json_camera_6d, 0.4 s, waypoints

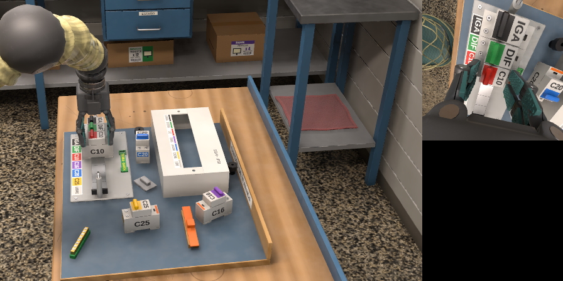R -300 -12 1729, -3 83 55, 99 -7 16, 57. Camera 1050, 4 -83 -55
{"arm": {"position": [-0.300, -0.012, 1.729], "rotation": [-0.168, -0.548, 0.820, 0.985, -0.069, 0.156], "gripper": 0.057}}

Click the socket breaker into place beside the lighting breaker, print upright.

{"arm": {"position": [-0.300, -0.016, 1.725], "rotation": [-0.168, -0.547, 0.820, 0.985, -0.061, 0.160], "gripper": 0.057}}
